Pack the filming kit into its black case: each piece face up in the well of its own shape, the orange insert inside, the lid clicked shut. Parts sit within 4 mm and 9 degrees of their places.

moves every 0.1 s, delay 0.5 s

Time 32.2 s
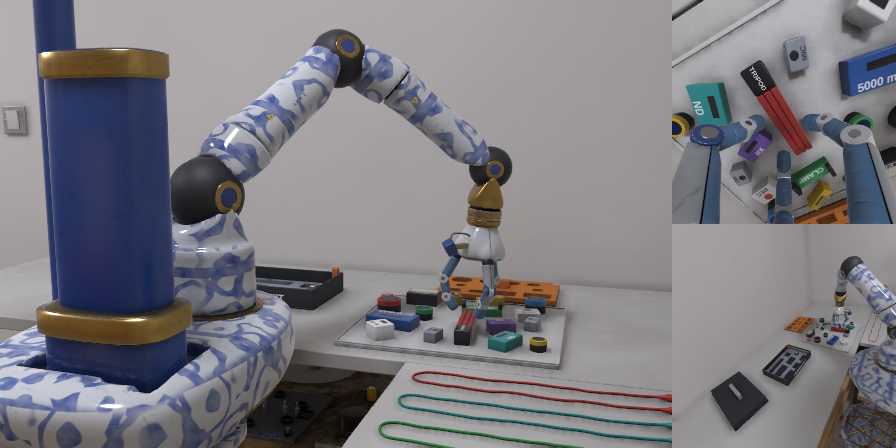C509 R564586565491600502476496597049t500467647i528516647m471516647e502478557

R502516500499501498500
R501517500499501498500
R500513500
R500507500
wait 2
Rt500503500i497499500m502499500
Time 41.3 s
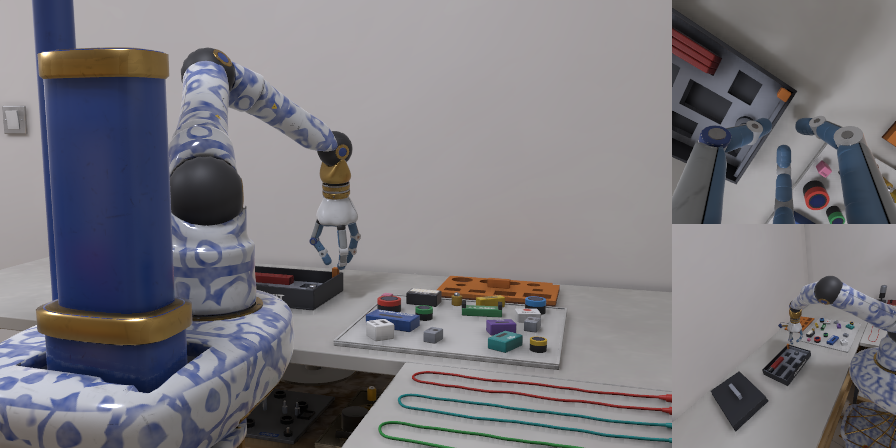C509 R508579636504598518593503464035t500474647i522513646m478513646e446484581

R550501479497517502500
R550502479497517502500
R550503479497517502500
R550504479497517502500
R549505479498517501500
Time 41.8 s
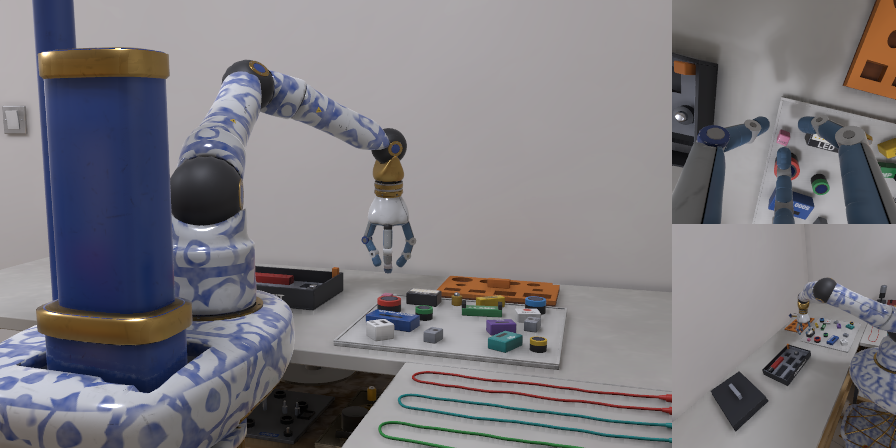C509 R535579625502599511578505437038t500473647i523513647m476514647e464490585

R549506479498517501500
R547509480497516500500
R544512481497515500500
R531513487499511500500
R518512492500506500500
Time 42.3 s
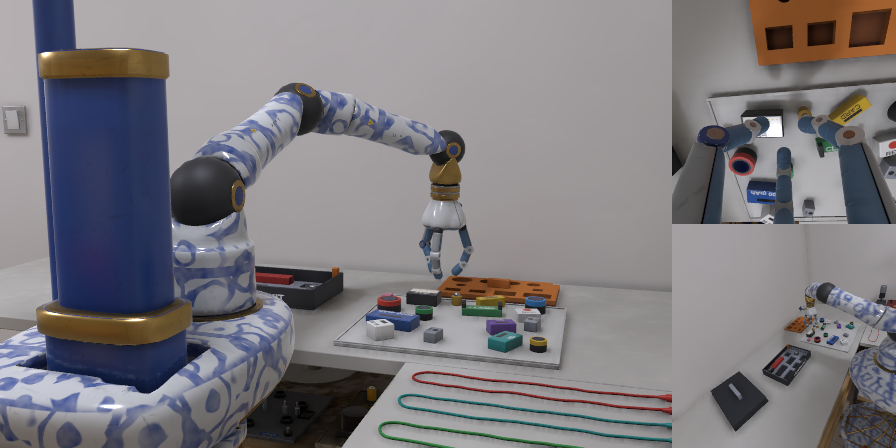C509 R562581613501600505553504415038t500473647i523513647m476514647e488501583

R507507497
R502502500500501499500
hold
hold
hold
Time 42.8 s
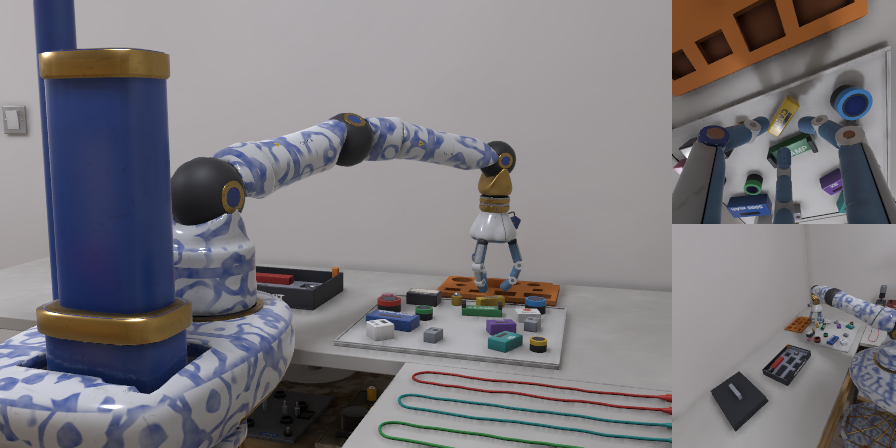C509 R581587605499600500533500405038t500473647i523513647m476514647e507514574

hold
hold
R500499500
hold
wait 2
R499506501500499500500e498506503
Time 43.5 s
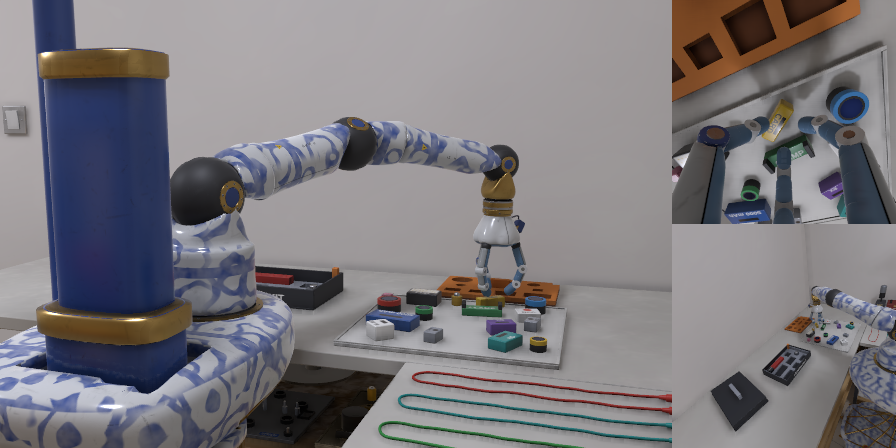C509 R582587605500600500532500405038t500473647i523513647m476514647e507514574

R497513502
R497514502500499500500
R499510500t500503500i497499500m503498500
R500505500t500506500i496498500m505497500
R500502500i496497500
Rt500505500i496497500m505497500
Rt500502499i497498499m503498499
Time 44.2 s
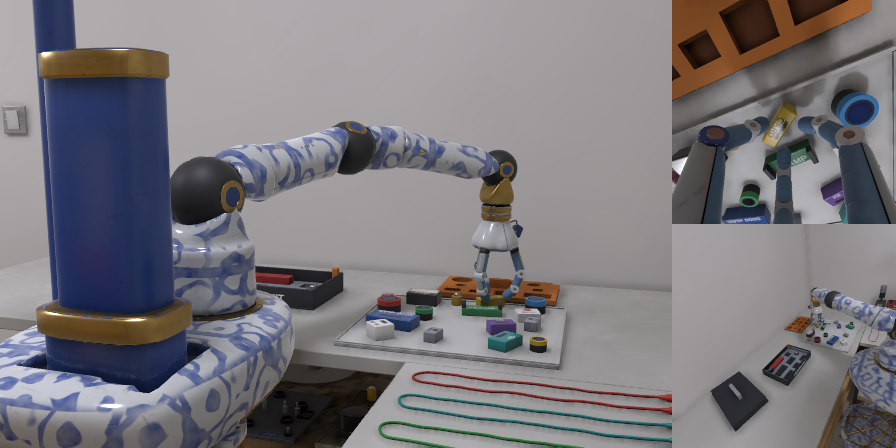C509 R581591606500600500533500406038t500473647i523513647m476514647e506516575

Rt500505498i493496497m506496497
R500499500t500506497
R499492500500499500500t500507497i494496497m506496497
R495485501500496500500i497496499
R479481504499485500500t500507498i499496500m503495499
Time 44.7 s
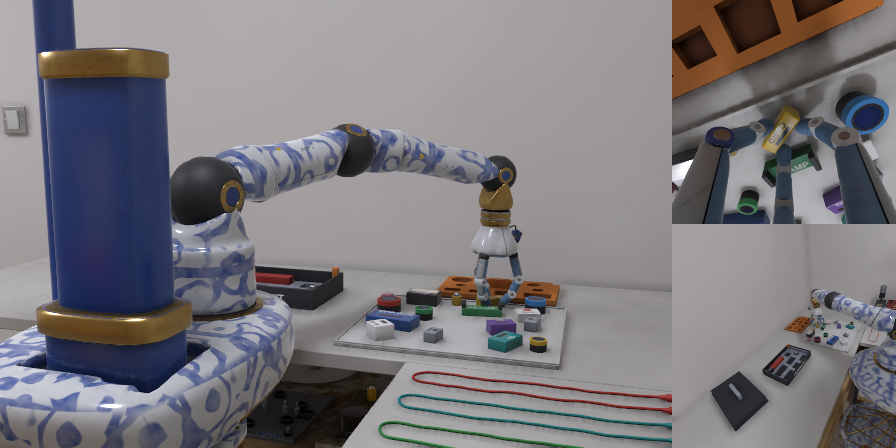C509 R581593606500600500533500406028t500478647i519511647m481511647e506517576

R463479508499474501500t500506498i497496499m503496499
R452481510498467502500
R449486510498465502500e455473515
R447489511498463502500e455475512
R447491511498462502500e458475507
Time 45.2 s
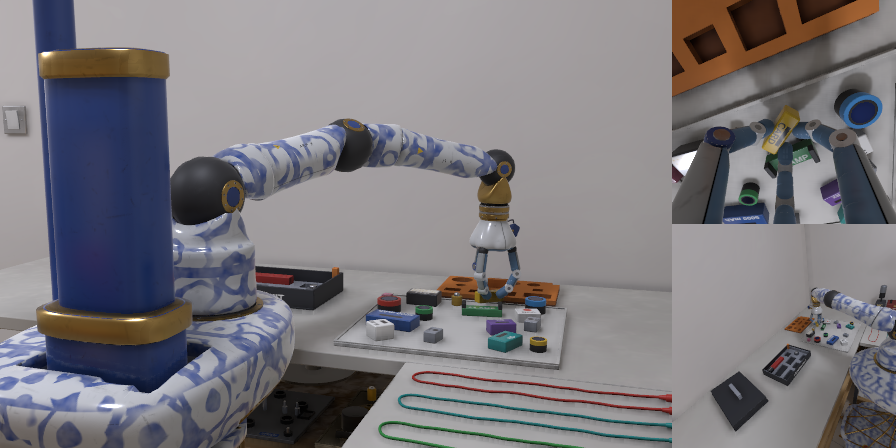C509 R577588606500600500542500409022t500479646i515511646m485511645e502512578

R447493510498462503500e461477503
R447494510498462503500e462478500
R447495511498463504500e465480497
R446495511498462504500e467481495
R446497511498462504500e469482493
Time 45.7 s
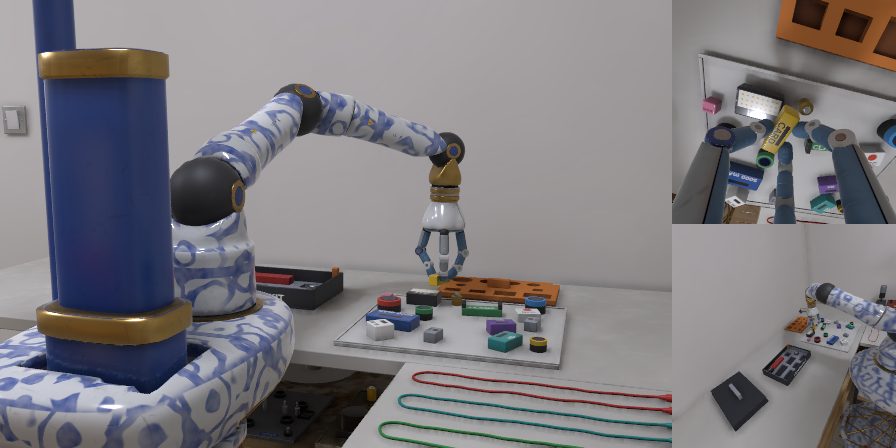C509 R551580612500600497589499453022t500478647i515510646m485510646e478496584

R446498511499462504500e471483492
R446499511499462505500e474485492
R448500510499463505500e477488492
R448503510499463505500e479490492
R449506510499464505500e481493493
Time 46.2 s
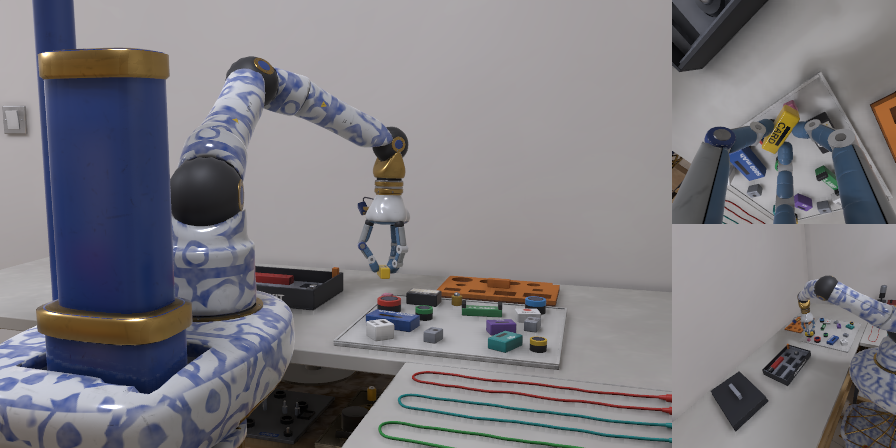C509 R522578617498600493598503521022t500478647i515510646m485510646e459485582

R451511510499466506500e484498497
R458516508500471505500
R474519505500482503500
R490517501500493502500
R499510500500499501500
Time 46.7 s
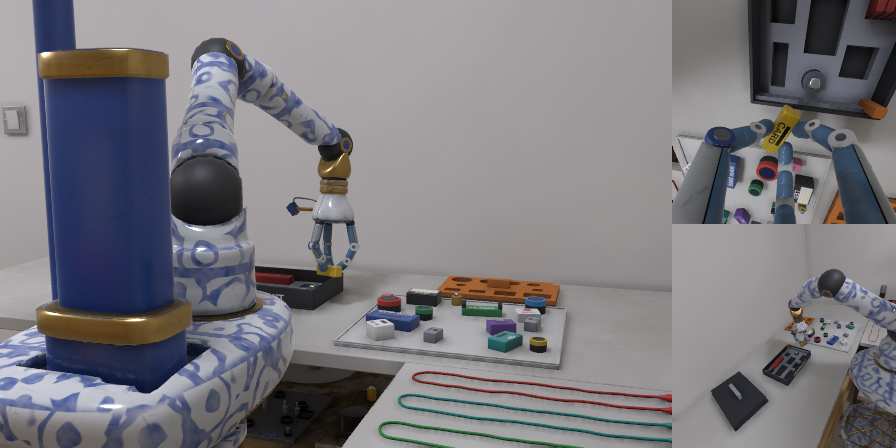C509 R496579622497599490565510575022t500478647i515510646m485510646e448479578

hold
hold
hold
hold
hold
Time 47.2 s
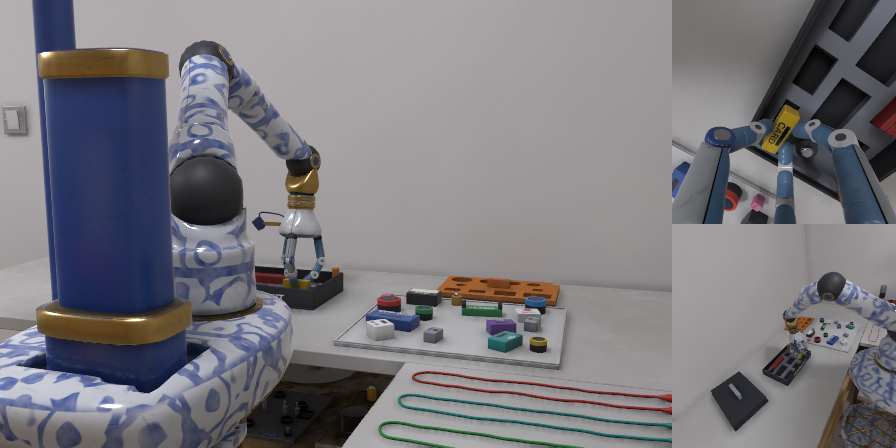C509 R481588624496599487534514593022t500478647i515510646m485510646e443480578

hold
R500504500499500501500
R500508500499501502500
R500508500
R500506500
R500505500
R500505501
hold
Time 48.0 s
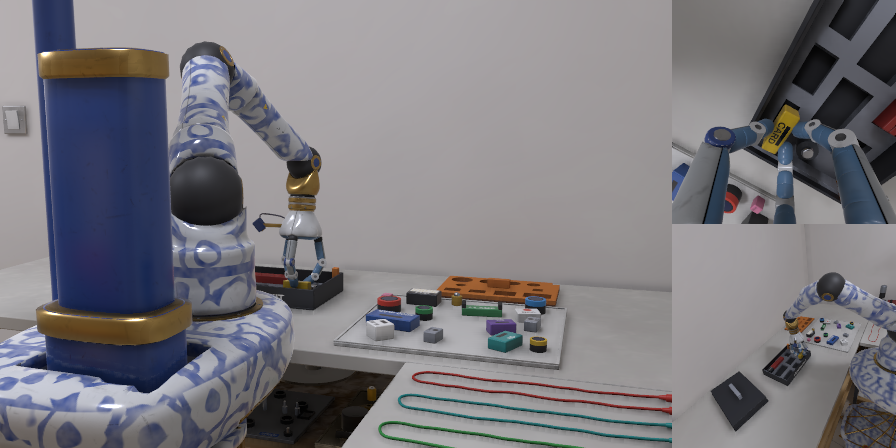C509 R481589624495599486534515593022t500478647i515510646m485510646e444482579

hold
hold
hold
hold
R501500500499500500500t500503499i498498499m501498499
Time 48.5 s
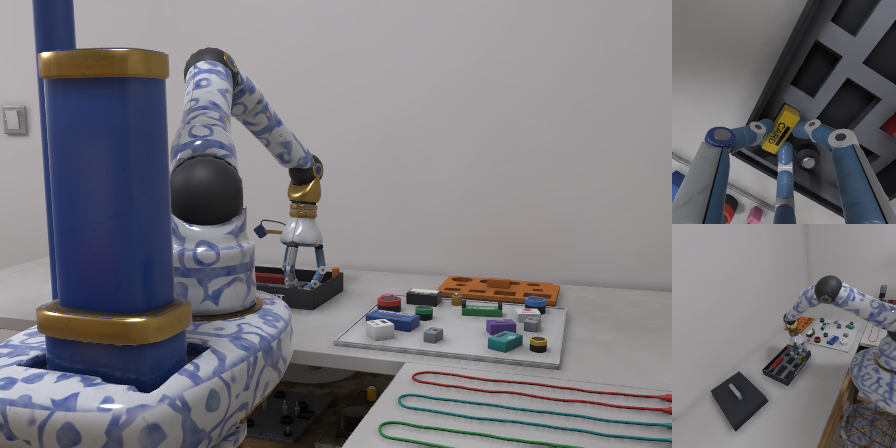C509 R481592624494599486535515592022t500478647i515510646m485510646e444483580

Rt500499500i499500500m501500500
Ri501500500m499500500
Rt500499500i502501500m498501500
Rt500498500i503501500m497501500
Rt500497500i503502500m497502500
Rt500496499i506502500m494502500
Ri506502501m494502501
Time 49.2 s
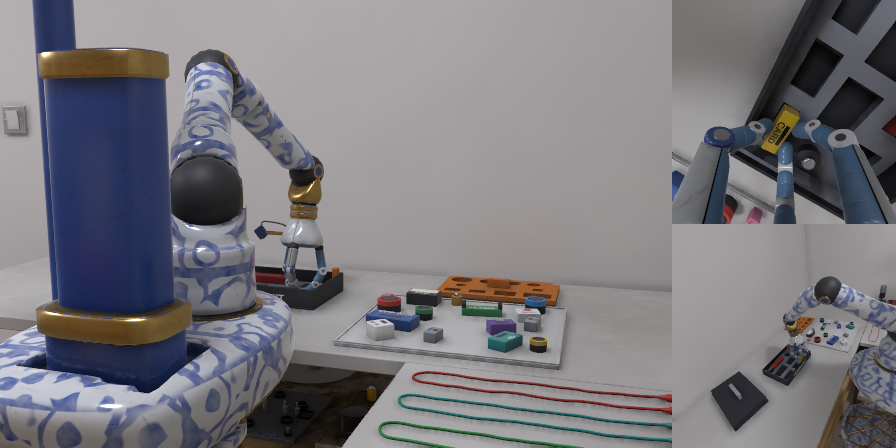C509 R482592624494599485535516592024t500477647i515511646m485511646e445484581

Rt500499500
Rm495501501
Ri502500500m494501501
Rm494501501
Rm493501502
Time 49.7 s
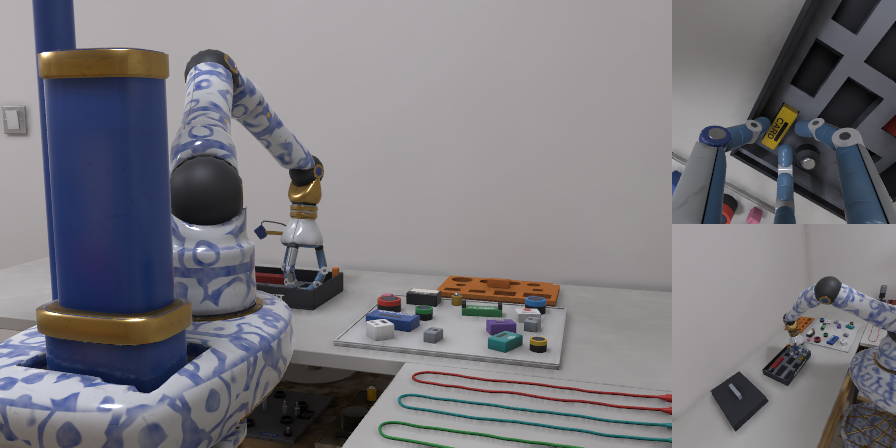C509 R481592624494599485535516592033t500473646i520513646m481513645e444484581

hold
Rm493502502
R501496499m493502501
R501488499m492502501
R504479493501502500500
R509472482501506499500m501500500
R515472469501510498500t500494500i505503500m499502499
R520479460501513497500t500493500i506504500m498502499e499475477
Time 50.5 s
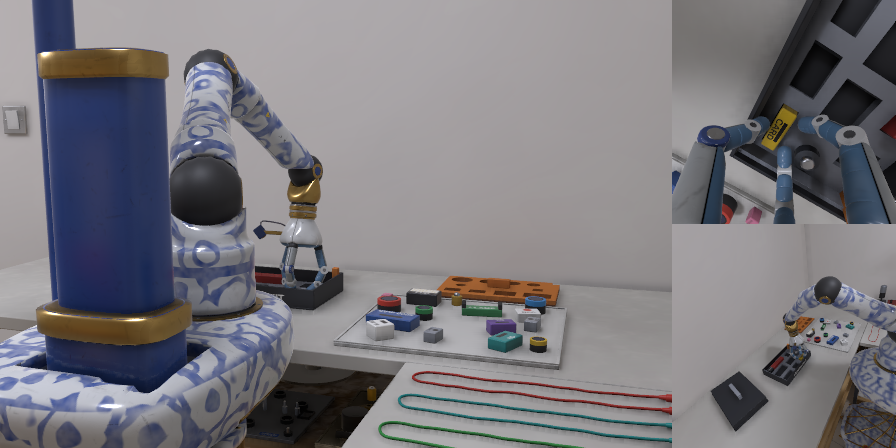C509 R481592624494599485535516592037t500473647i524513646m478513647e444483581

R522487455501514497500e500479479
R523492452501515497500t500497500i503502500
R523496452501515497500
R523499453501516497500
R524501453501516497500
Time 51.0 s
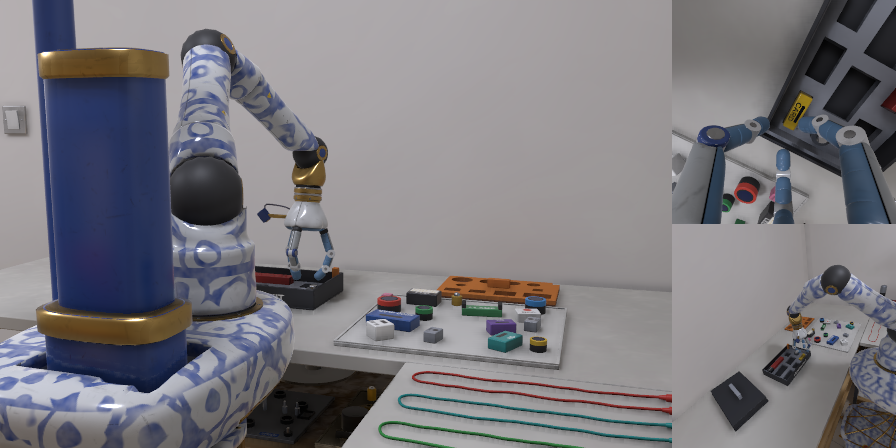C509 R486580615494599489545513588044t500470647i526515646m472516647e445471571

R524503452501516498500
R524505453502515498500
R524506453502515498500
R523508454501515498500e518497494
R522511456501515498500e521500498
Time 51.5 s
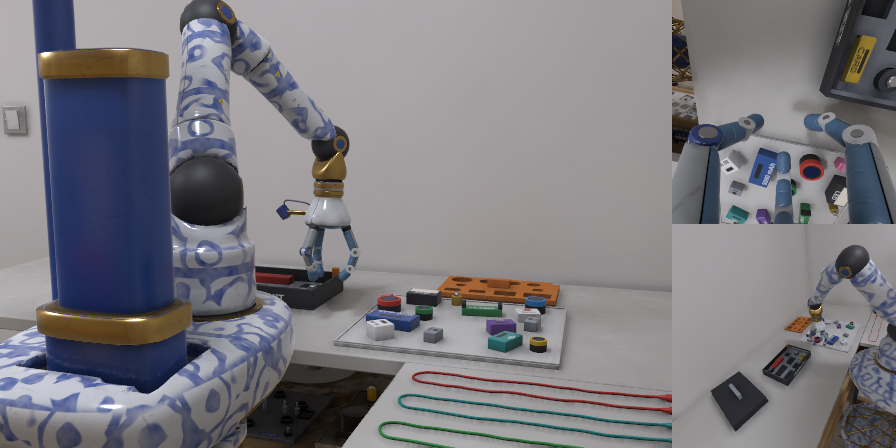C509 R499577590497600494569507572053t500465647i530517647m470517646e449462560

R518513464501512498500e522502499
R511512476501508499500e518503501
R505509488
R502504496500501499500
hold
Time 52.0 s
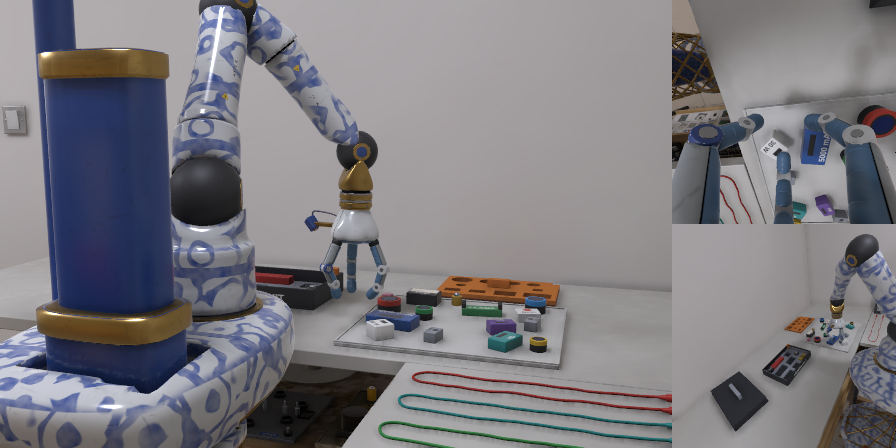C509 R511580567498600498585502552053t500465647i530517647m470517646e458458555

hold
hold
hold
R500507501
R501514502500501500500
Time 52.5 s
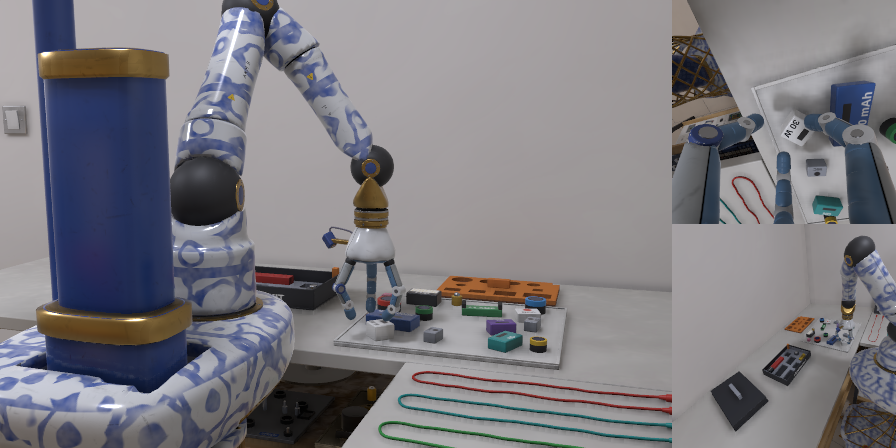C509 R517586555500600500591500541053t500465647i530517647m470517646e466459555

R501515501
R500511500
R499506500
R500502500
hold
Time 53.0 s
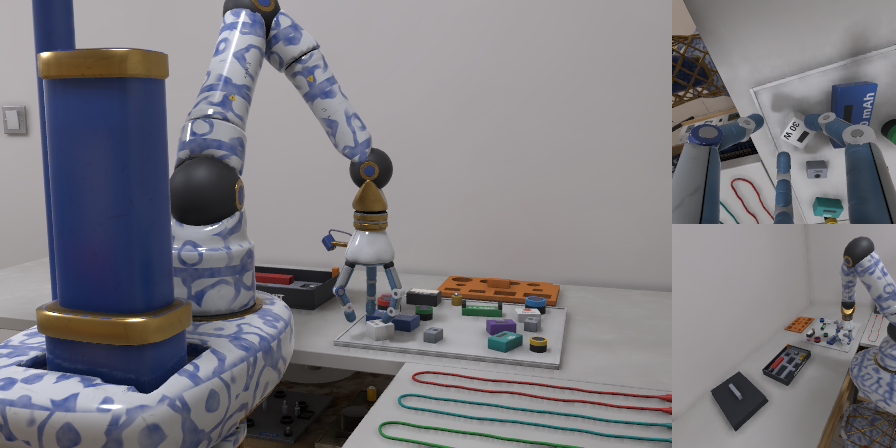C509 R517589556500600500592500540053t500465647i530517647m470517646e468461557

Rt500504500i498499500m502499500
Rt500506500i496497500m504498500
hold
Rt500504500i496497500m504498500
Ri498499500m502499500
Rt500505498i494497498m506497498
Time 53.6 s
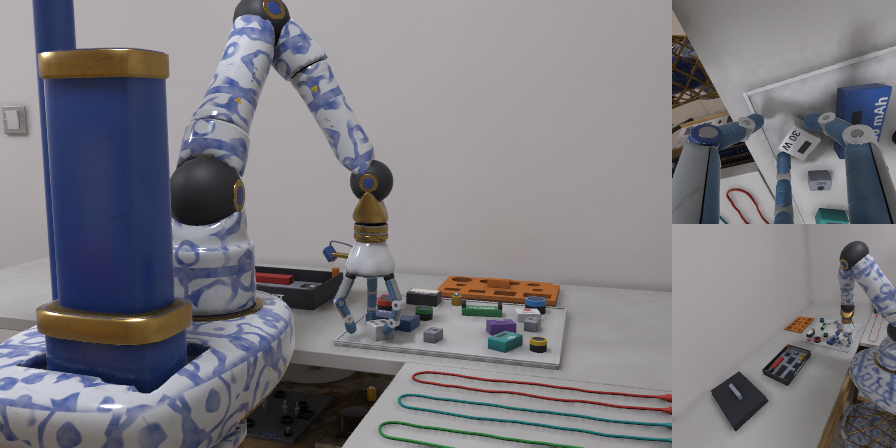C509 R517592556500600500592500540053t500466647i530517647m470517646e470463559

R500498500t500505498i493497498m507496498
R500492502t500499500i498499500m503499500
R498485506500499500500t500497501
R493479520500495500500i498501500
R488478535500490500500m503500500
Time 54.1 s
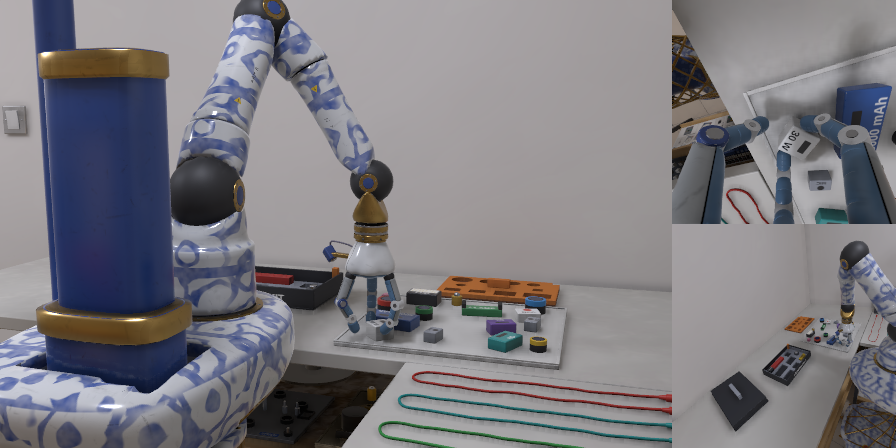C509 R517592556500600500592500540042t500472647i526514647m474515647e470463559

R484482545500488500500i497500500m504500500
R482486549500487500500i496500500e474502507
R482489550500487500500
R482491550500487500500i495500499m504500499
R483493550500486500500
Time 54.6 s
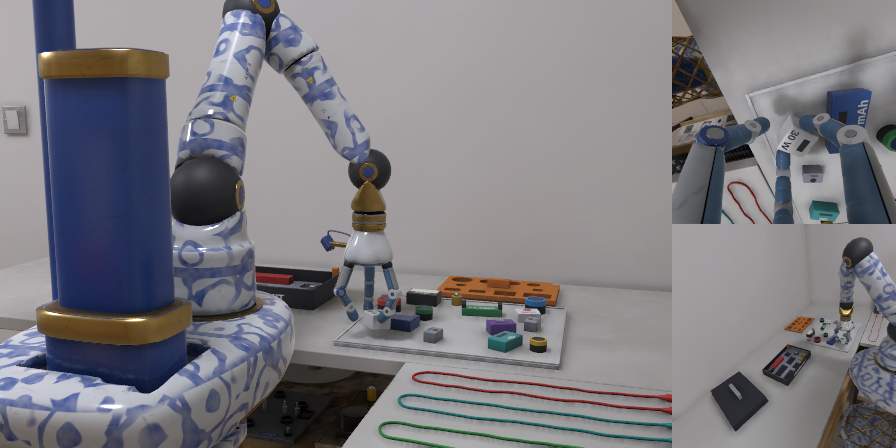C509 R515585562500600500589500545041t500473646i526514647m474514647e462459556

R482495552501486500500i495499498m505499498
R482497551501487500500
R482499550501487501500i495499498
R482501551501487501500m505499498e492517518
R482502551501486500500i494499498m506499498e492520520
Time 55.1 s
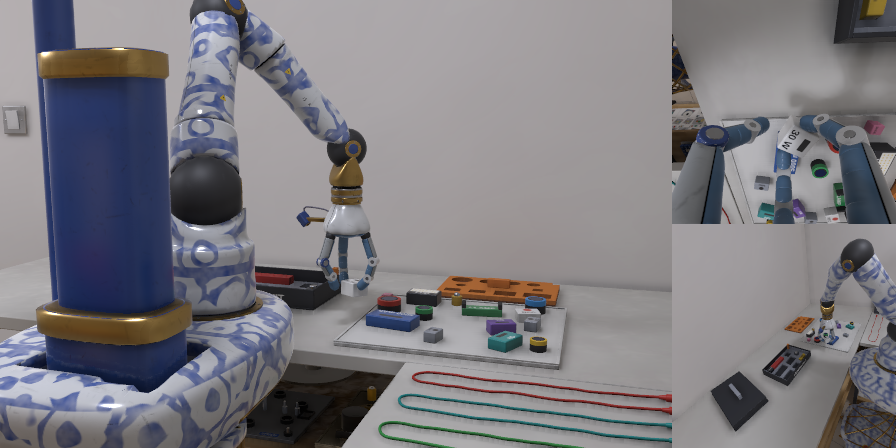C509 R505578589501600500576500565041t500473646i525515648m475514648e450462561

R482505550501486500500e495521520
R483508550501487500500e499524521
R484514548502488501500e501527522
R486520543502489501500i494499498
R491521528501493500500i493499498m507499498
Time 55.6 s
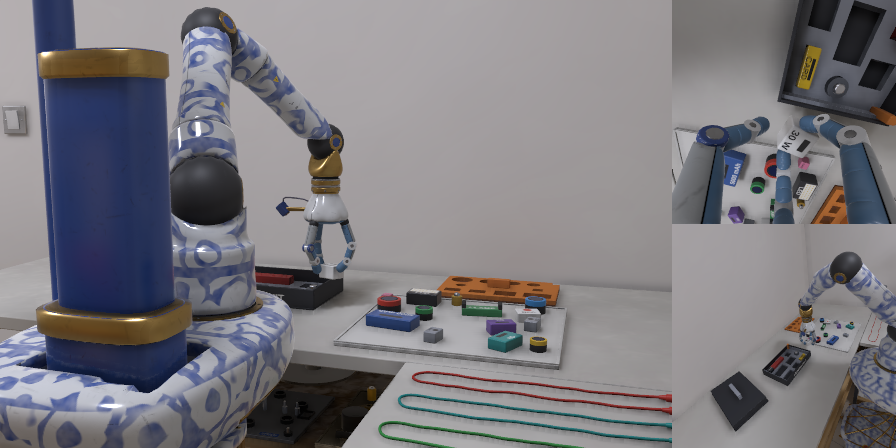C509 R494577617501600499557500582040t500473646i525514647m475514647e445471571

R496518513501497500500
R499510504
hold
R501500500501499500500
Ri492498498
